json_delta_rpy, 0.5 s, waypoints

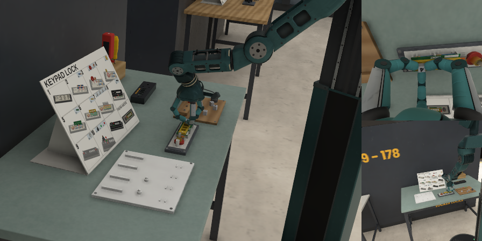R 264 -401 39, 1 0 -100, 100 -8 1, 14, tips 0 -16 136, 13 8 136, -12 7 136. Base. Camera 1490 613 744, -70 -59 -40, -68 73 9

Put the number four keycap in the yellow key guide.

{"arm": {"position": {"x": 0.0, "y": -0.1, "z": -0.4}, "grip": 0.11, "thumb": {"thumb_x": 0.0, "thumb_y": -1.2, "thumb_z": 0.0}, "index": {"index_x": 1.1, "index_y": 0.6, "index_z": 0.0}, "middle": {"middle_x": -1.0, "middle_y": 0.5, "middle_z": 0.0}}}
